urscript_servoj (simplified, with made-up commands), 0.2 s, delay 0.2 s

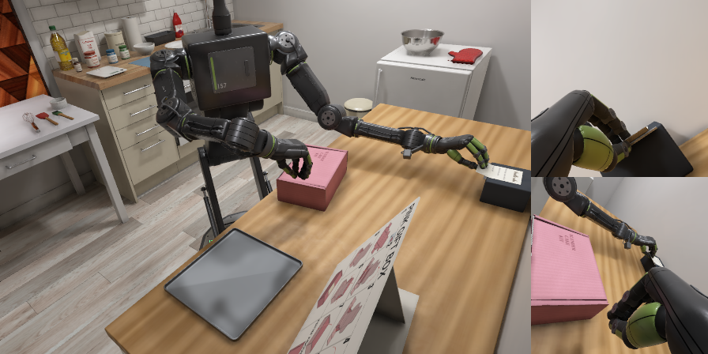R joints 77 7 -57 41 105 -81 -71, 585 27 1002, -3 24 -97, -15 96 24, 0, tips 14 40 123, 21 49 125, 4 52 124, -12 52 122, -28 53 110. L joints 41 15 43 46 -73 20 56, 684 580 926, 79 36 -49, -45 -20 -87, 0, tips 15 -39 124, 21 -51 124, 4 -51 125, -13 -48 122, -28 -49 109. Torso joints 434. Base. Camera 1320 -287 1519, -80 25 -55, 34 94 -7
right: servoj([1.3426, 0.1176, -0.9957, 0.7164, 1.8359, -1.4147, -1.2401])
right: rq_move(255)
right: set_thumb([0.014, 0.040, 0.123])
right: set_index([0.021, 0.049, 0.125])
right: set_middle([0.004, 0.052, 0.124])
right: set_ring([-0.012, 0.052, 0.122])
right: set_little([-0.028, 0.053, 0.110])
left: servoj([0.7147, 0.2699, 0.7449, 0.7962, -1.2737, 0.3560, 0.9765])
left: rq_move(255)
left: set_thumb([0.015, -0.039, 0.124])
left: set_index([0.021, -0.051, 0.124])
left: set_middle([0.004, -0.051, 0.125])
left: set_ring([-0.013, -0.048, 0.122])
left: set_little([-0.028, -0.049, 0.109])
set_torso([0.434])
set_base([0.000, 0.000, 0.0000])

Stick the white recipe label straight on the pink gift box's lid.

right: servoj([1.3413, 0.1209, -0.9956, 0.7238, 1.8357, -1.4137, -1.2363])
right: set_thumb([0.015, 0.044, 0.122])
right: set_index([0.021, 0.051, 0.125])
right: set_middle([0.004, 0.051, 0.124])
right: set_ring([-0.012, 0.051, 0.122])
right: set_little([-0.028, 0.053, 0.109])
left: servoj([0.5807, 0.3426, 0.4807, 0.9719, -1.1788, 0.1754, 1.1861])
left: set_thumb([0.016, -0.051, 0.119])
left: set_index([0.020, -0.047, 0.123])
left: set_middle([0.005, -0.045, 0.123])
left: set_ring([-0.012, -0.045, 0.120])
left: set_little([-0.028, -0.050, 0.109])
set_base([0.000, 0.000, 0.0002])
